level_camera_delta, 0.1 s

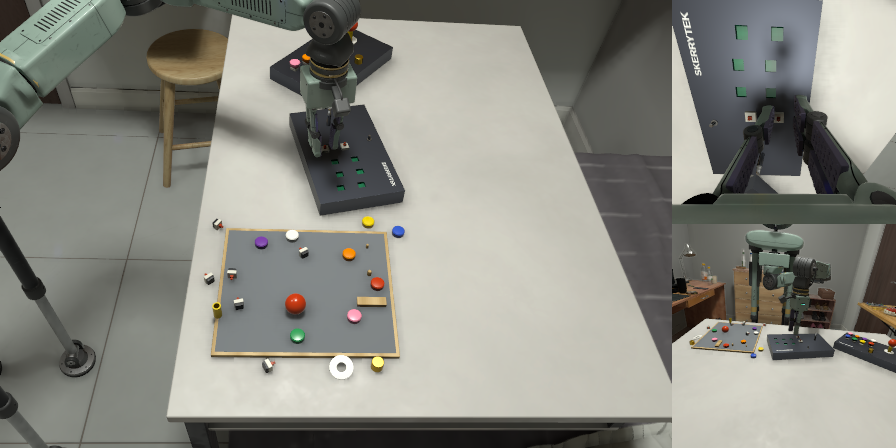R 28 715 809, 1 100 -3, -95 0 -30, 23. Camera 789, 5 76 65, 100 -7 0

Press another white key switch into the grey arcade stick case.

R492497457495491498504
